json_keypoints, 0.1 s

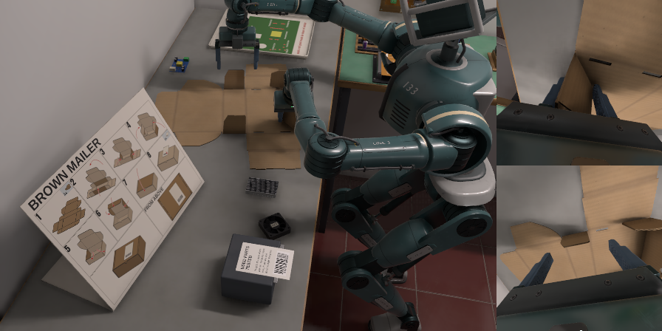R 573 -250 97, 0 6 -100, -100 -6 -1, 106. L 404 -86 18, 2 -39 -92, 100 5 -1, 51. Base. Camera 507 1119 946, 1 -73 -69, -100 -3 1
{"right": {"points": [572.9, -257.4, 217.2, 635.9, -246.1, 97.7, 510.4, -253.8, 97.0]}, "left": {"points": [401.9, -39.1, 127.9, 439.0, -84.4, 17.3, 368.3, -88.2, 17.8]}, "base": [0.0, 0.0, 0.000]}

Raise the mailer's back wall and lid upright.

{"right": {"points": [575.4, -257.3, 214.2, 637.9, -246.1, 94.5, 512.4, -253.7, 94.3]}, "left": {"points": [407.4, -40.1, 113.7, 442.5, -84.6, 2.0, 371.0, -88.3, 4.0]}, "base": [0.0, 0.1, 0.000]}
